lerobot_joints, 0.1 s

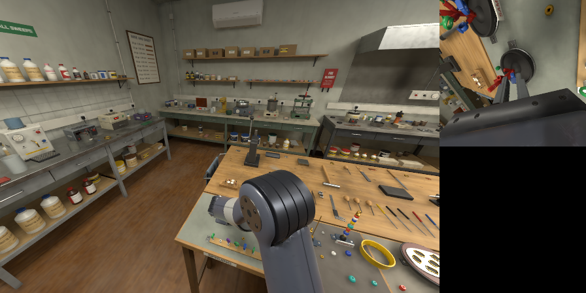R joints -38 39 94 -53 30 -4, 532 251 78, 58 -6 -81, -81 8 -58, 17. Torso joints 514. Base. Camera 31 175 709, 87 20 -46, 23 -97 0
{"j1.pos": -37.6, "j2.pos": 38.9, "j3.pos": 93.9, "j4.pos": -52.6, "j5.pos": 30.3, "j6.pos": -3.9, "grip.pos": 15, "t1.pos": 513.5, "forward.pos": 0.0, "left.pos": 0.0, "turn_left.pos": 0.0}

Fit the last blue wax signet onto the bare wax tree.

{"j1.pos": -38.7, "j2.pos": 35.5, "j3.pos": 94.8, "j4.pos": -46.1, "j5.pos": 34.4, "j6.pos": -9.1, "grip.pos": 30, "t1.pos": 513.5, "forward.pos": 0.0, "left.pos": 0.0, "turn_left.pos": 0.0}
